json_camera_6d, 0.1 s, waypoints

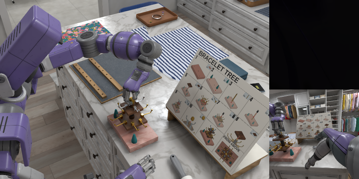R -2 267 1023, 8 0 100, 88 -47 -8, 96, tips 15 -12 123, 21 106 124, 4 106 125, -13 107 122. L -12 40 1221, 0 77 64, 62 -50 61, 17, tips 16 -31 124, 25 -62 126, 6 -63 125, -10 -43 56. Base. Camera 1904, 0 -77 -64
{"right": {"position": [-0.002, 0.267, 1.023], "rotation": [-0.471, -0.881, 0.037, 0.878, -0.473, -0.076], "gripper": 0.096, "thumb": [0.015, -0.012, 0.123], "index": [0.021, 0.106, 0.124], "middle": [0.004, 0.106, 0.125], "ring": [-0.013, 0.107, 0.122]}, "left": {"position": [-0.012, 0.040, 1.221], "rotation": [-0.786, -0.395, 0.476, 0.619, -0.499, 0.607], "gripper": 0.017, "thumb": [0.016, -0.031, 0.124], "index": [0.025, -0.062, 0.126], "middle": [0.006, -0.063, 0.125], "ring": [-0.010, -0.043, 0.056]}, "base": [0.000, 0.000, 0.000]}

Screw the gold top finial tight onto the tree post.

{"right": {"position": [-0.003, 0.267, 1.023], "rotation": [-0.467, -0.883, 0.051, 0.880, -0.469, -0.074], "gripper": 0.096, "thumb": [0.015, -0.012, 0.123], "index": [0.021, 0.106, 0.124], "middle": [0.004, 0.106, 0.125], "ring": [-0.013, 0.107, 0.122]}, "left": {"position": [-0.012, 0.040, 1.220], "rotation": [-0.751, -0.424, 0.506, 0.660, -0.480, 0.578], "gripper": 0.002, "thumb": [0.017, -0.052, 0.117], "index": [0.022, -0.050, 0.121], "middle": [0.006, -0.054, 0.121], "ring": [-0.010, -0.042, 0.056]}, "base": [0.000, 0.000, 0.000]}
